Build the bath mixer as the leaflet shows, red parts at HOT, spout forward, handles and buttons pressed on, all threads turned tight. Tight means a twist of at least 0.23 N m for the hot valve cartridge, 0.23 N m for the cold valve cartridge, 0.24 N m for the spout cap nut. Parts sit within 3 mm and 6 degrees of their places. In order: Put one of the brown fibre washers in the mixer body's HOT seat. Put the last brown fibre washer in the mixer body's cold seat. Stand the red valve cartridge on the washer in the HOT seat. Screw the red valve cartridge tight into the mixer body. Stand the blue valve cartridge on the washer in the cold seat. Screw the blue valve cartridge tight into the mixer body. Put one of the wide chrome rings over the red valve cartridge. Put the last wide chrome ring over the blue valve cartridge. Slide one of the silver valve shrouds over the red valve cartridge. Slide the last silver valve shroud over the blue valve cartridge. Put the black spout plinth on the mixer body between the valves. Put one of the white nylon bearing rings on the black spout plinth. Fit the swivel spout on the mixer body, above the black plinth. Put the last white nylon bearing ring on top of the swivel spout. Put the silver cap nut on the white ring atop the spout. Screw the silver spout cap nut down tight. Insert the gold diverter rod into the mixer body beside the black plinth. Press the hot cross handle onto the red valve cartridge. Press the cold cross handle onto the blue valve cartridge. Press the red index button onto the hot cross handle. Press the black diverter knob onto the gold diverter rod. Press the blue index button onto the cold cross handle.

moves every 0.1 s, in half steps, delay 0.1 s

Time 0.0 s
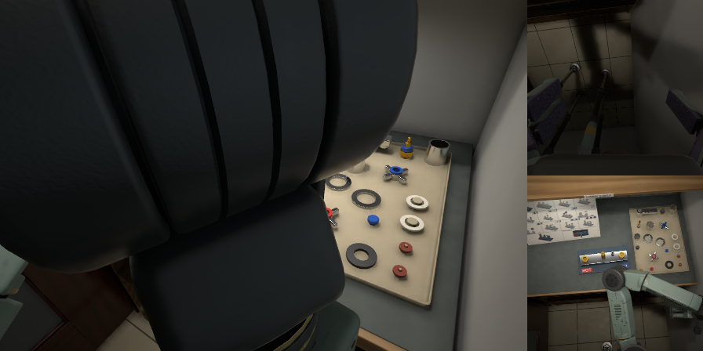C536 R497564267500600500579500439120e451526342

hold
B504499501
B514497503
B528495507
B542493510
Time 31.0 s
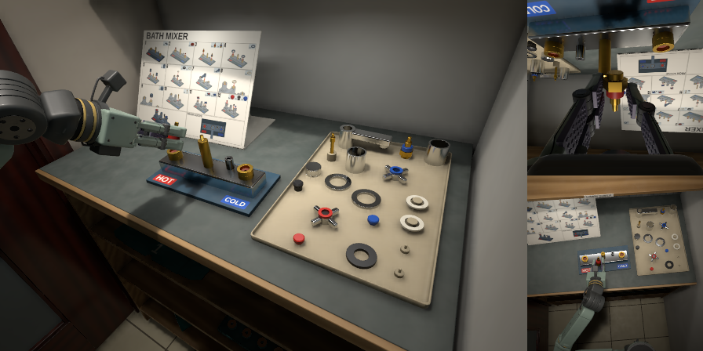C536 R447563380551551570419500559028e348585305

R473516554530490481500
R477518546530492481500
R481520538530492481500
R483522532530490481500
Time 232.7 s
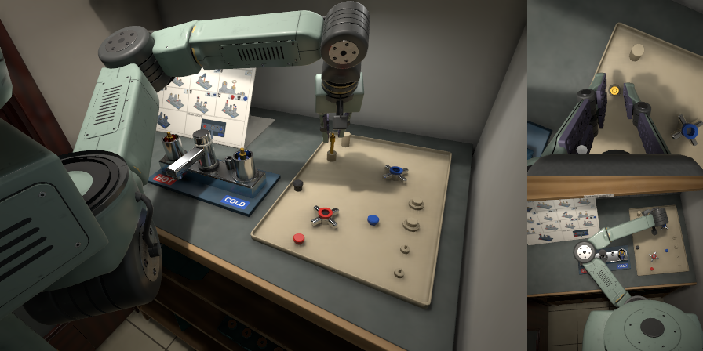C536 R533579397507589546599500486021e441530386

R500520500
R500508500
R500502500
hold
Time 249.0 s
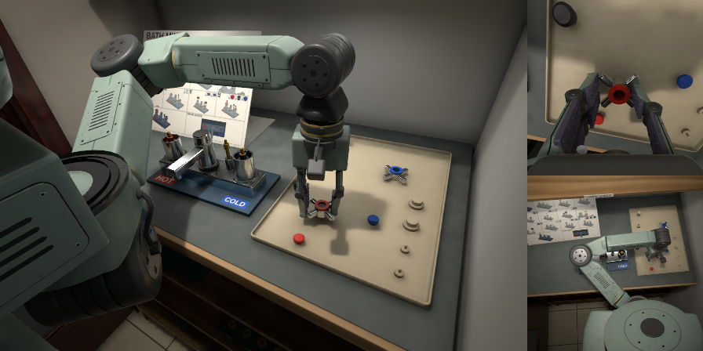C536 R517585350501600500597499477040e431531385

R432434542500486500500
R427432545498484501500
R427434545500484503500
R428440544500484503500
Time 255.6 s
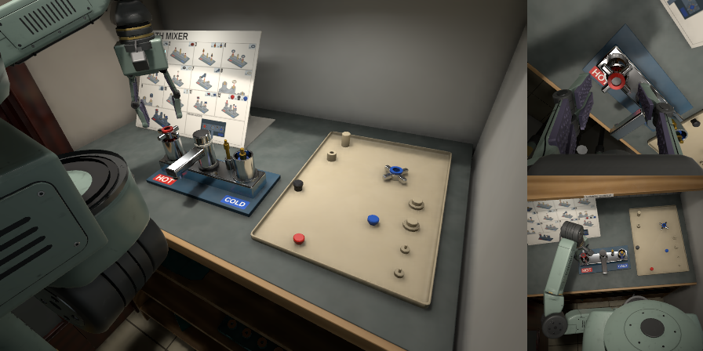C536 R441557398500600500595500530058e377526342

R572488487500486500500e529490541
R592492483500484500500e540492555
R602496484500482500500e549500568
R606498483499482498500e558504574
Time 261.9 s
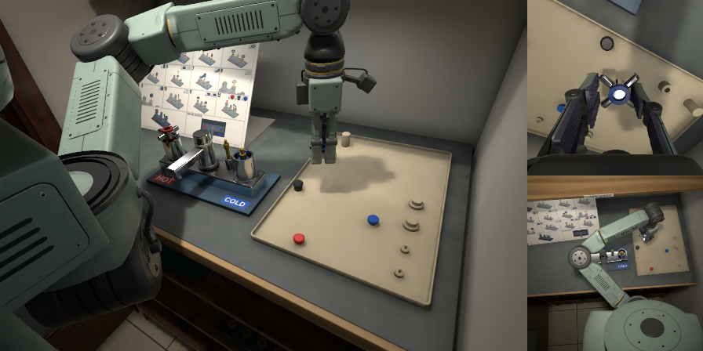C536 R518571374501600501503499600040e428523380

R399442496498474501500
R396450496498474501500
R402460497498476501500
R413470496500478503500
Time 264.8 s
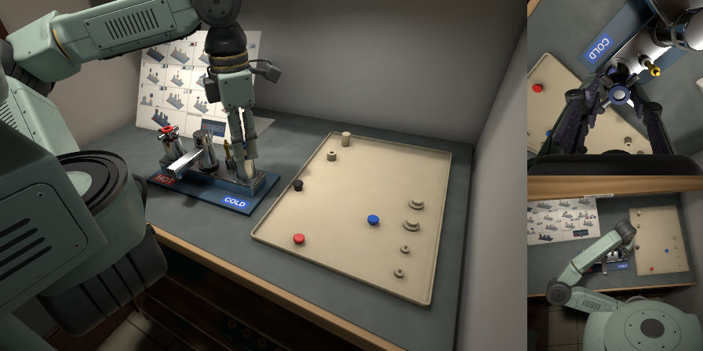C536 R484568373500600501470499595040e396525365

R501526502
R501528502
R501530502
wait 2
R501524502
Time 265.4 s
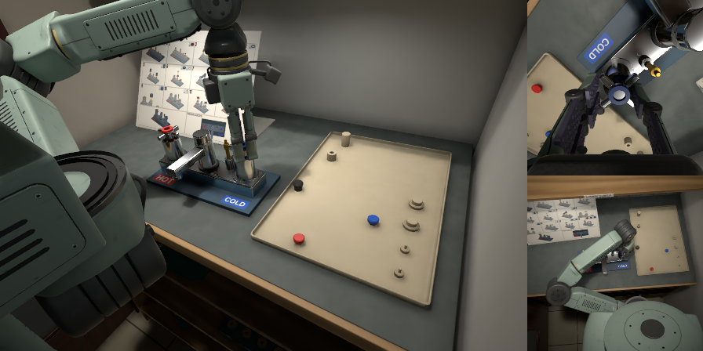C536 R484569373500600501470499595040e396526365

R501518502
R500508500
R500500500
R500496500
R501494502
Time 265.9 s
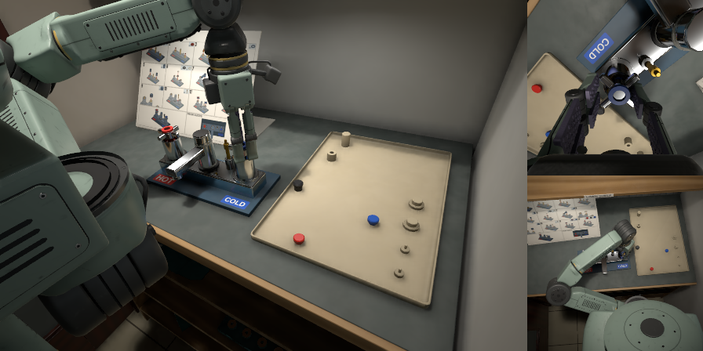C536 R484569373500600501470499595040e396526365

hold
hold
R500494500500500500518
hold
hold
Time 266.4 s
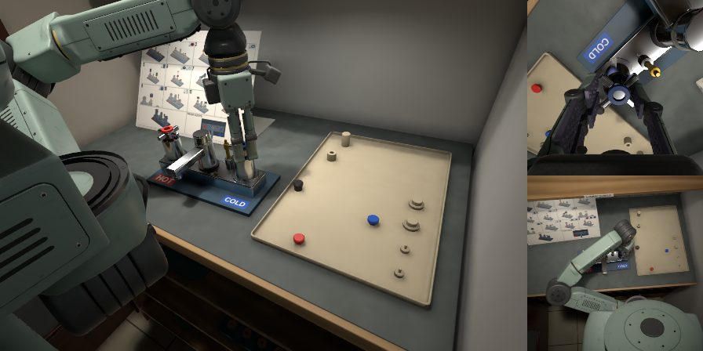C536 R484569373500600501469499595046e396526365

hold
hold
hold
R500494500498498501500
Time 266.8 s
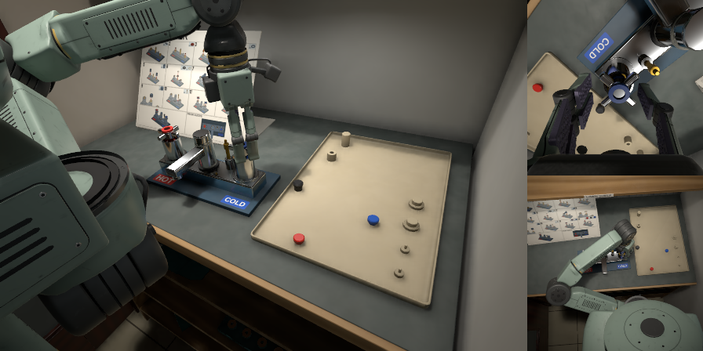C536 R484568373500600501470499595058e396525365

R502480499500494500500
R505472494500490500470e508488501
R508472484500484500500e515498511
R517478473500478500500e521492512
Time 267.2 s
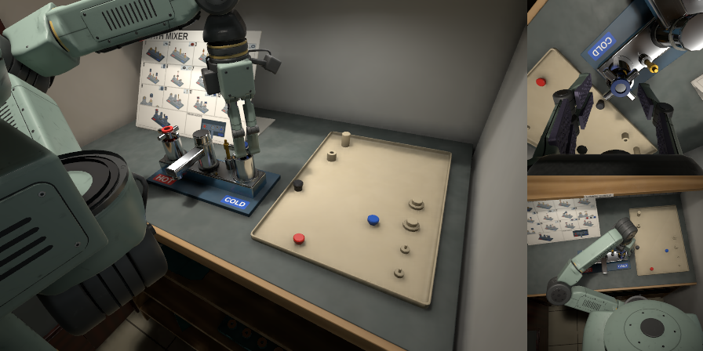C536 R485563371500600501463499593054e398524365

R528488457500472500500e525480507
R536500444500470500500e533486515
R538512440500468500500e538492522
R538526443500466500500e540500528
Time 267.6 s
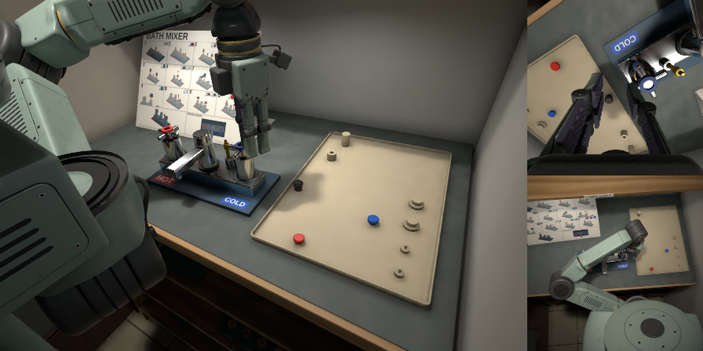C536 R492562361500600501444499583028e404521368

R536540444500466500500e540502528
R535550445499466498500e543512533
R533554449499464498500e548524539
R533556449499464498500e556532544
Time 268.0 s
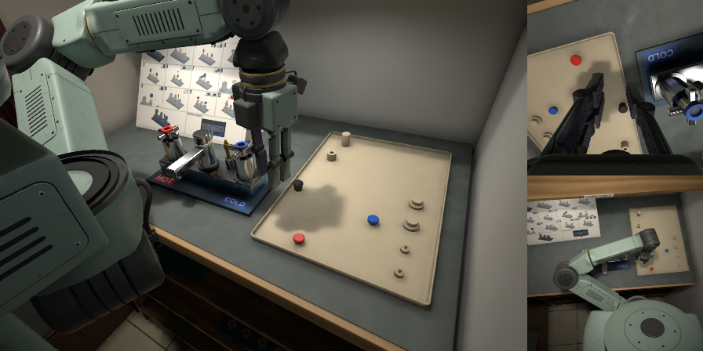C536 R499572349500600501424499565028e414523375

R533556449499466498500e560528538
R531552453499468498500e557516528
R525544460500472500500e555516525
R519536469500476500500e546514519
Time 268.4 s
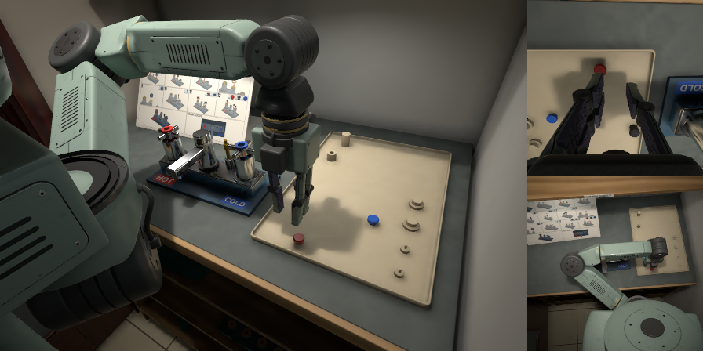C536 R506583339499600501411499546028e427527382

R515526477499484498500
R508514487499490498500
R503506493
hold
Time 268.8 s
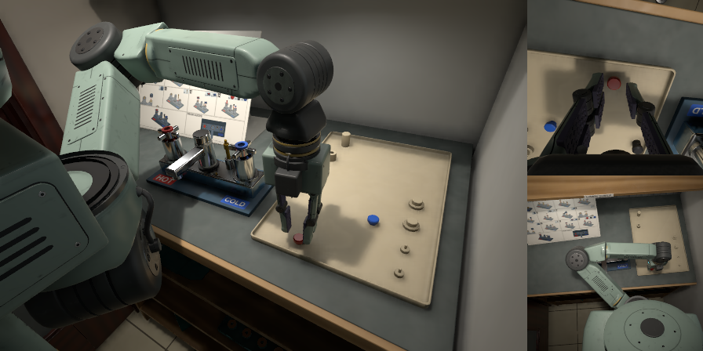C536 R508587336500600501408500538028e431527383

hold
hold
R501506502
R501512502
R500518500
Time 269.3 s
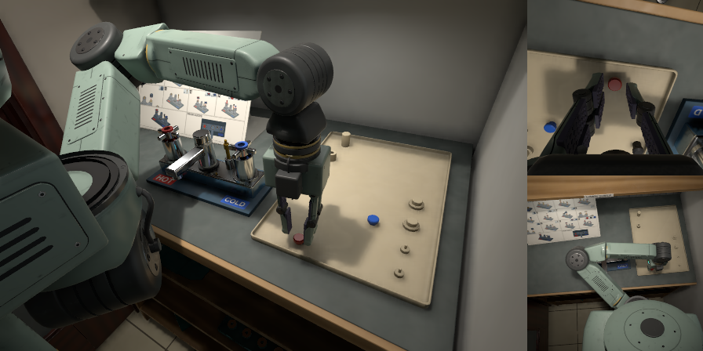C536 R508588336500600500408500539028e431527383

R499522498
R500516500
hold
R500502500
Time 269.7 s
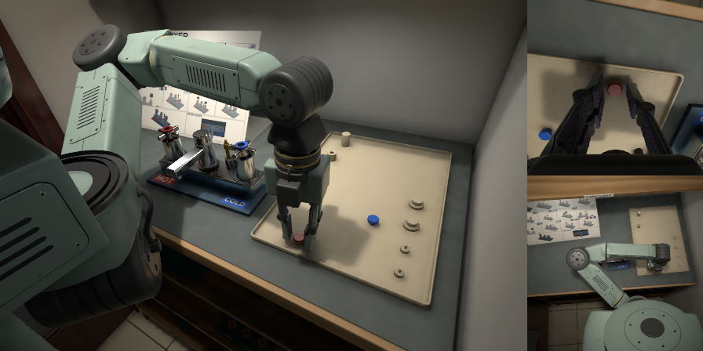C536 R508591336500600500408500539028e431528384

R500500500500500500482
hold
R500500500
hold
hold
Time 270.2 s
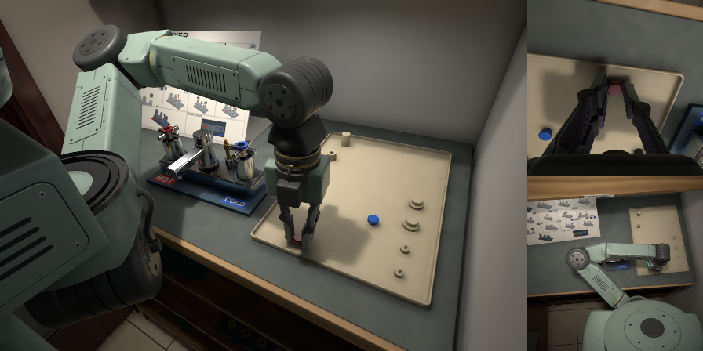C536 R508591336500600500408500539019e431528384

hold
hold
hold
hold
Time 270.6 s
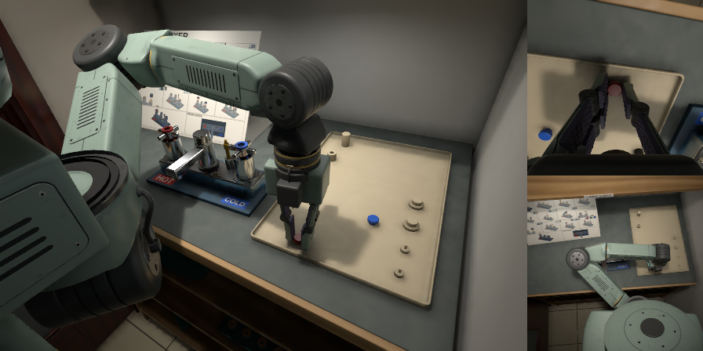C536 R508591336500600500408500539018e431528384

hold
R497486502
R492472506
R478460518
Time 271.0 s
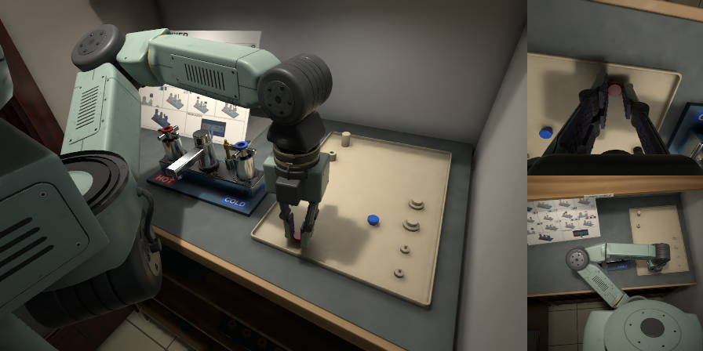C536 R507589337500600500408500539018e430528383

R468454531
R452448547
R441444555e420526478
R434442559
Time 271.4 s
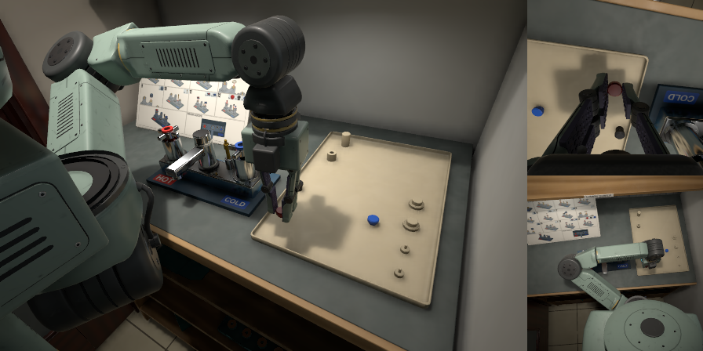C536 R498578345501600500408501539018e415531379

R433442561e418506458
R431442562e421488446
R433444561e427478439
R434452562e434478436
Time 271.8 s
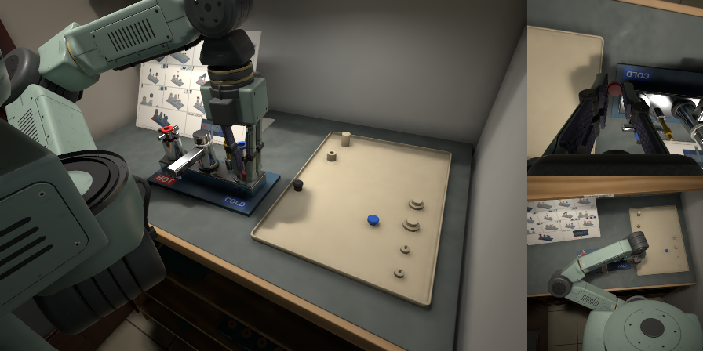C536 R484565358501600500408500539018e398531369

R432460563e438476431
R427470567e442476426
R423478570e449486433
R421484572e458492442
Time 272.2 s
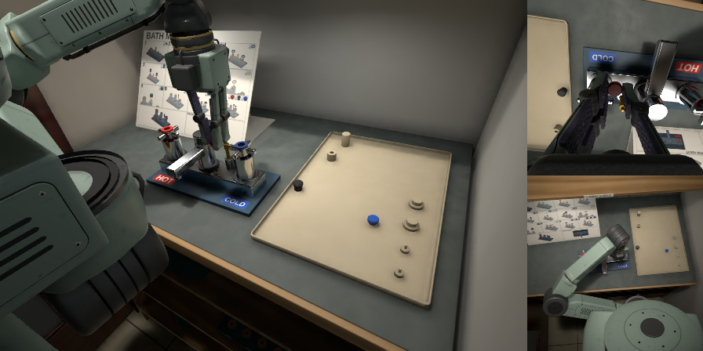C536 R468559372500600500408500539018e385527355

R422486573e467494450
R422488573e474498460
R423488570501500502500e481488460
R431490565e488488469
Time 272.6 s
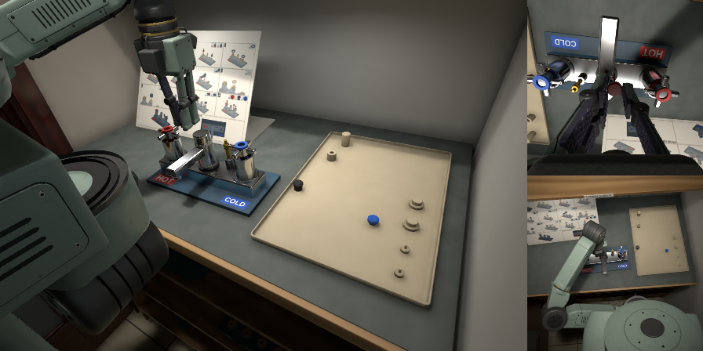C536 R452556388500600500408501539018e379526345

R441492555
R454500543
R467508533
R481516521e495504496
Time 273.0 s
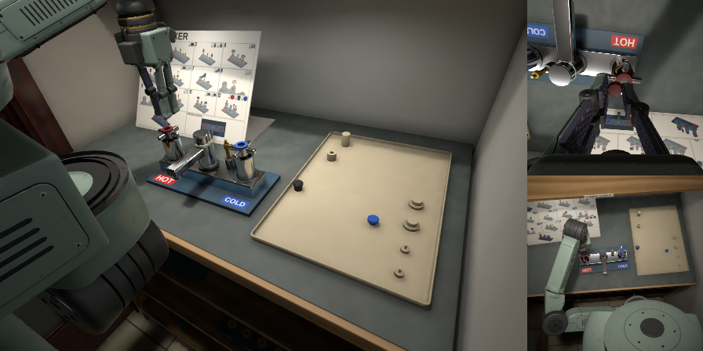C536 R441555397500600500408500539018e377528343

R490520510e496496491
R497514502e497496492
R500506500e499498496
hold
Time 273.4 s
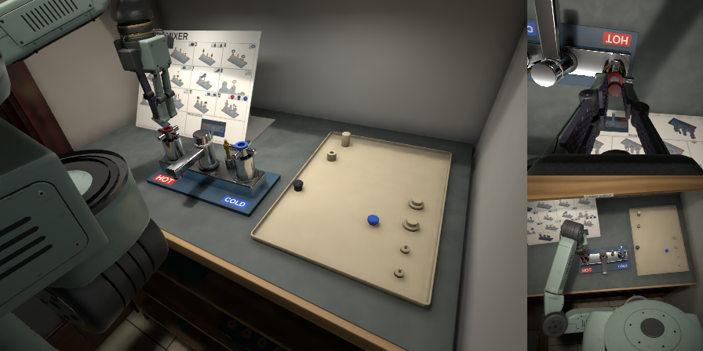C536 R440558399500600500408499539018e376527342

hold
R500508500
R500518500
R500518500
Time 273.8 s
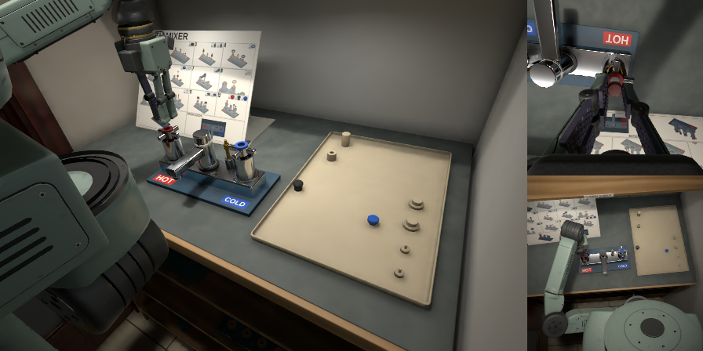C536 R440560399500600500408500539018e376528342

R500512500
R500510500
R500510500
R500510500
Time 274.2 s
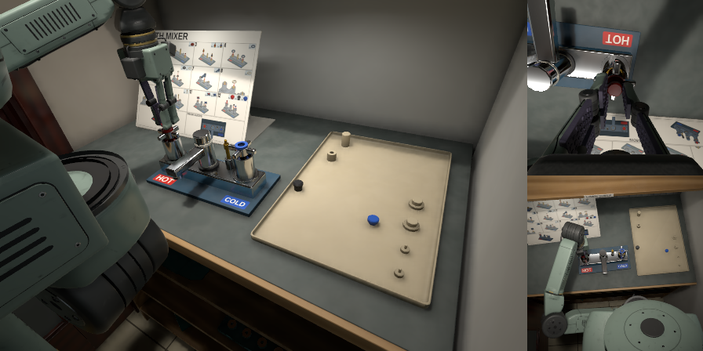C536 R440562399500600500408500539018e375529342

R500508500
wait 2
R500506500
R500510500
R500514500
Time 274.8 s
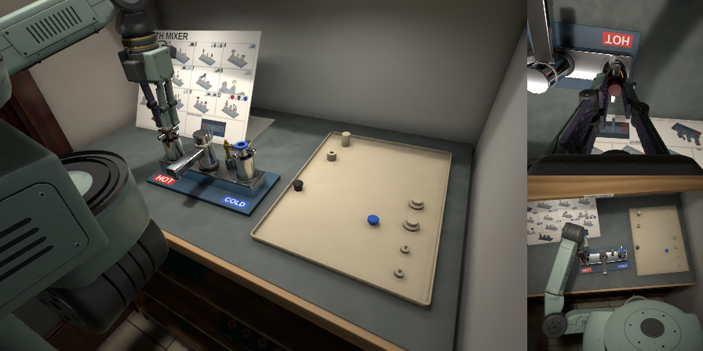C536 R440563398500600501408500539018e375530342

R500518500
R500520500
R500522500
R500524500
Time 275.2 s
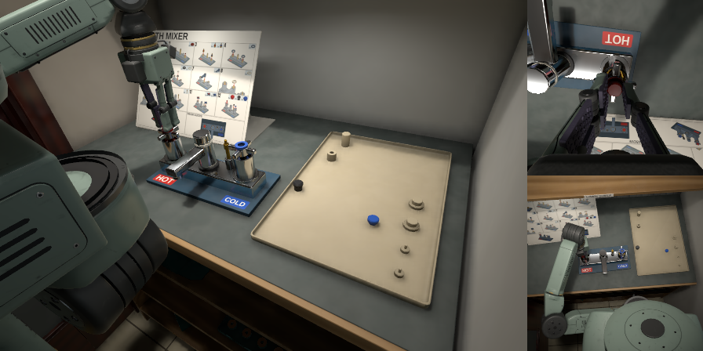C536 R440563398500600501408499539018e375530342

hold
hold
R501512502
R501502502
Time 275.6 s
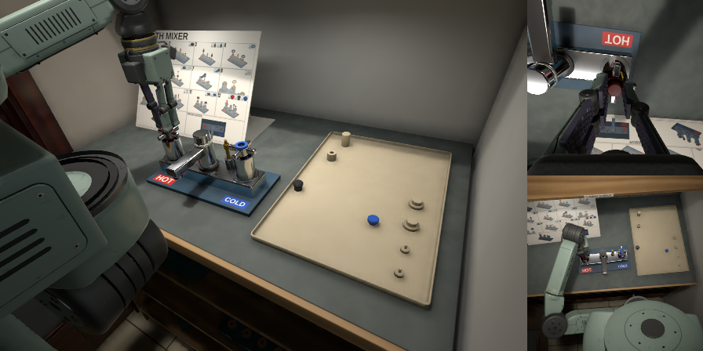C536 R440564398500600501408499539018e375530342

R500498500
R500496500
hold
hold
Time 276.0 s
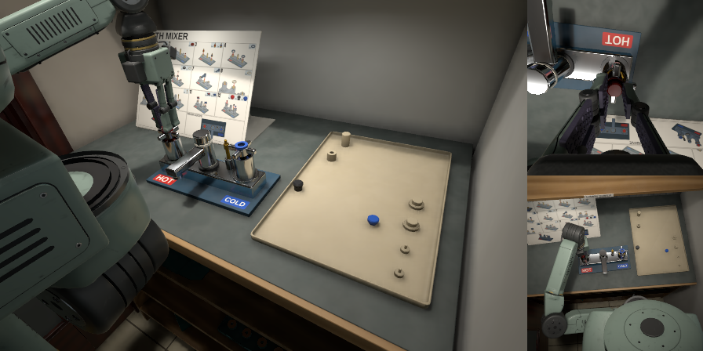C536 R440564398500600500408500539018e375530342

R500496500500500500510
R500496500500500500508
hold
hold
R504494499
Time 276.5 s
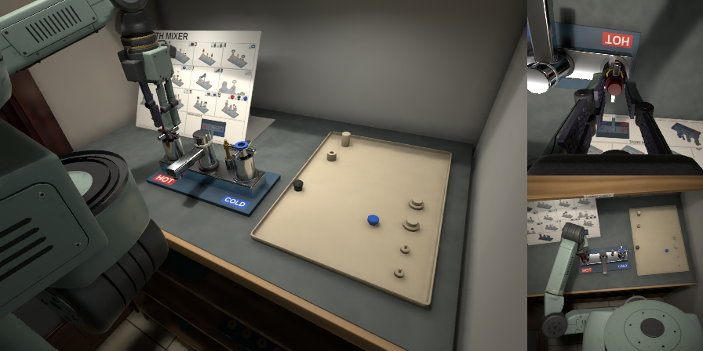C536 R440563398500600500408500539026e375529342

R508482497500498500500
R520476493500496500504
R533482488500494500500
R553490481500492500500
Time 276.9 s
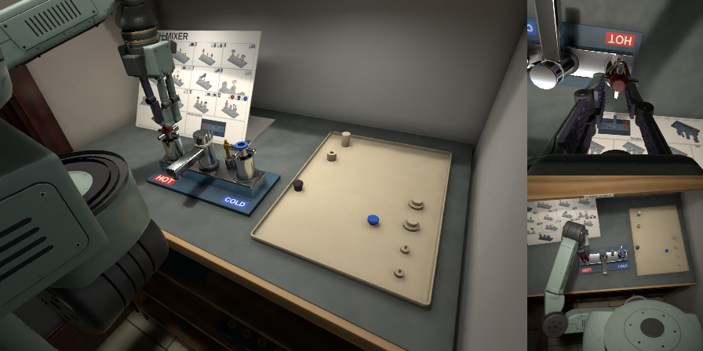C536 R443559397500600500407500537029e377526343

R573496475500490500500e526488533
R590500467500490500500e533496550
R598504464500490500500e544500562
R602504464500488500500e551500564
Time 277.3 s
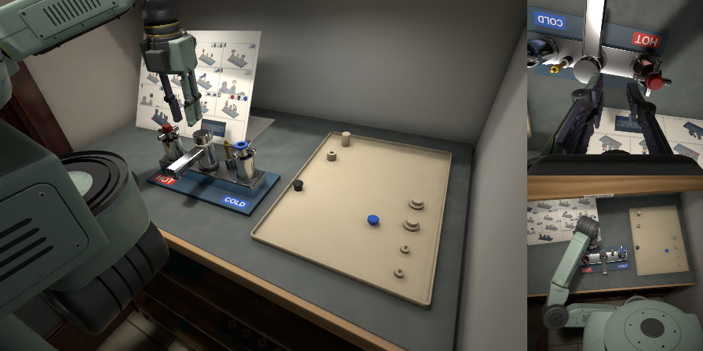C536 R459559392499600500405499530030e385524352

R604504462499488498500e558502567
R602504464499488498500e563494560
R599506463499488498500e569488554
R591510466500490500500e565482542
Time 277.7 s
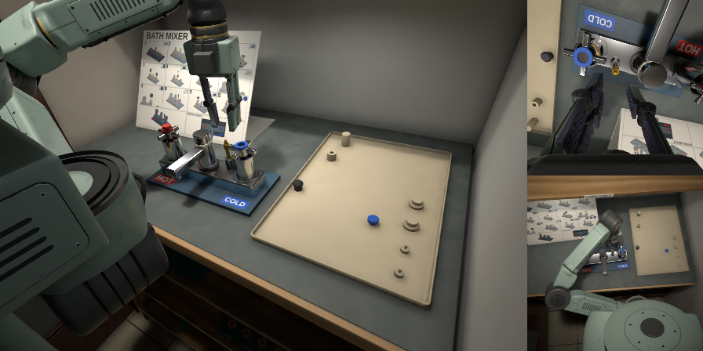C536 R481560384499600500402499522030e399522365

R581514472502490499500
R565526478500492497500e547498531
R553542481499492498500e542526541
R549560482499490498500e539534541
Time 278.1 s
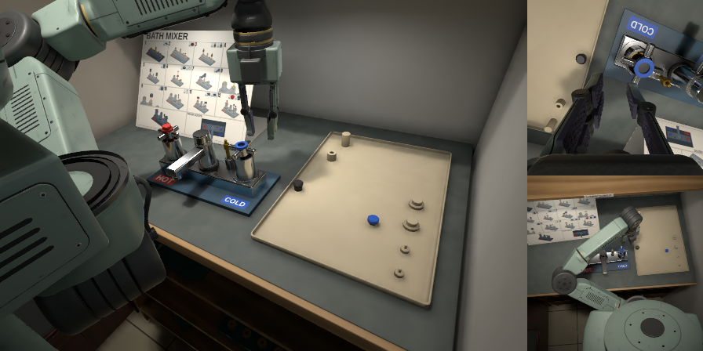C536 R497564377499600500401499515030e410522373

R549574482500490500500
R546574485502490499500
R539566486500492497500e535536532
R531550488500494497500e531548532
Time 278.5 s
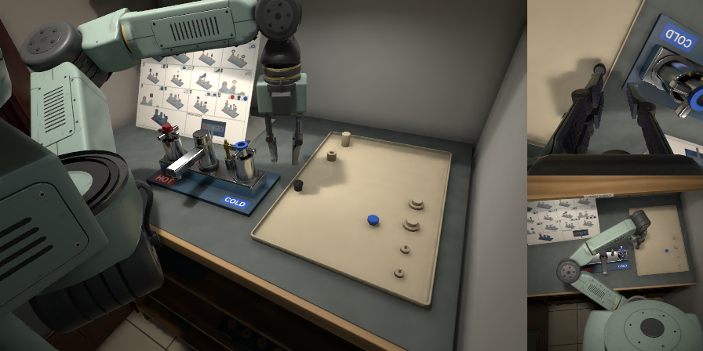C536 R507579374499600501400499508030e419527379

R520534493500496500500e520532520
R512520496
hold
hold
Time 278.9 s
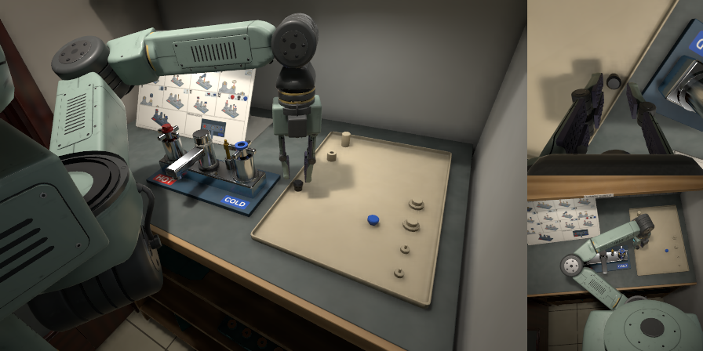C536 R511585372499600500400499505030e422531382

hold
R500506500
R500514500
R500522500
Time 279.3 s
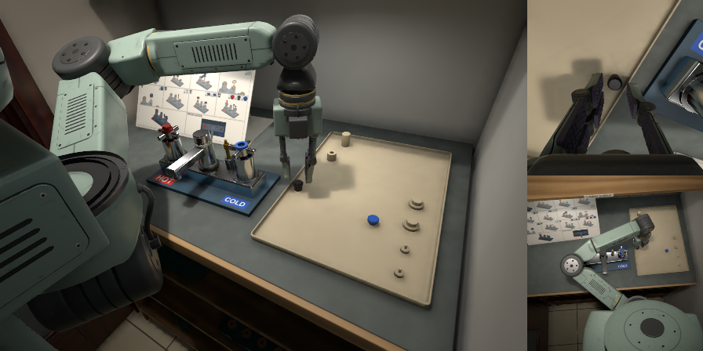C536 R511586372499600500400499505030e422532382

R500522500
R499516498
R499508498
R500502500
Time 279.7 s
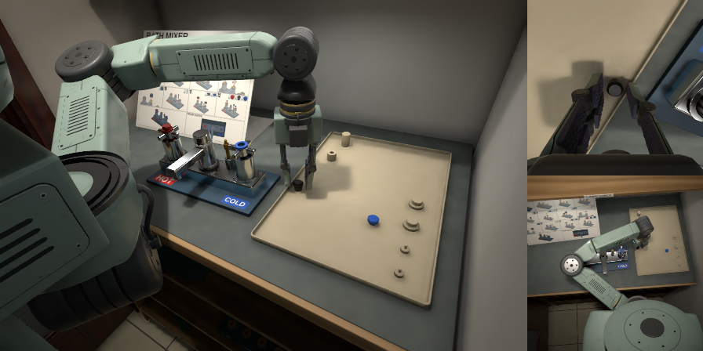C536 R511590372499600500400499505030e422533383

hold
R500500500500500500482
R500500500
hold
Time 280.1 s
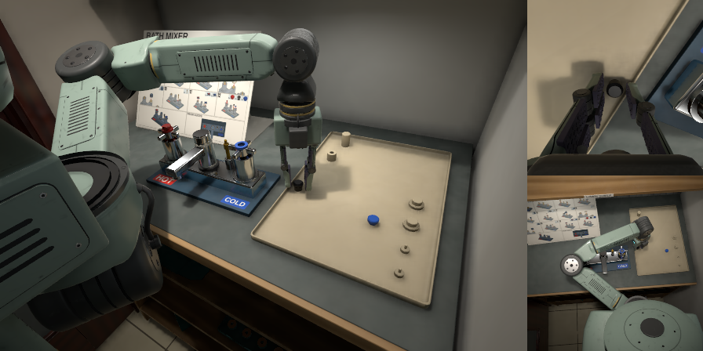C536 R511590372499600500400499505022e422533383

hold
hold
hold
hold
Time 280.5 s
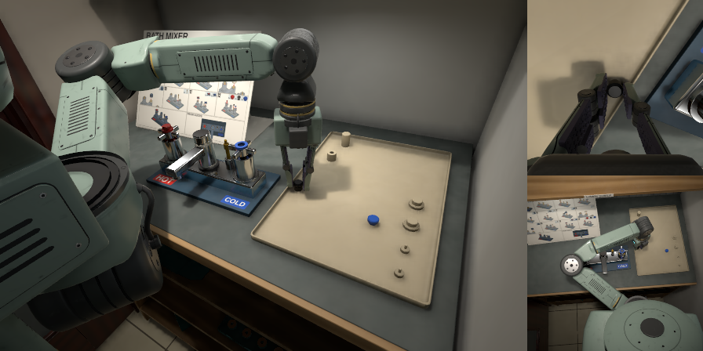C536 R511590372499600500400499505020e422533383

hold
hold
hold
R498486501500496500500
R496468501500494500500
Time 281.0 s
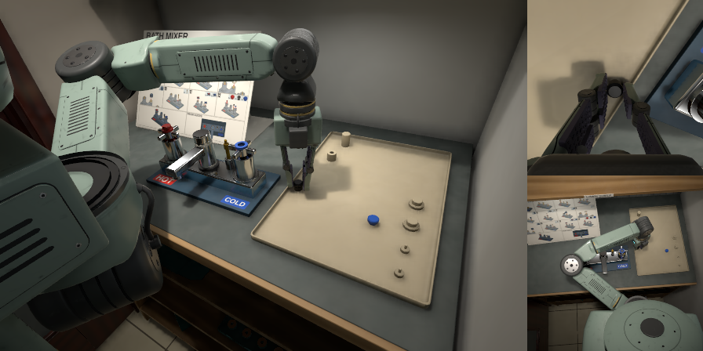C536 R511589372499600500400499504020e422533383

R485450503500488500500
R476434508500482500500
R464422511500478500500
R452414512500474500500
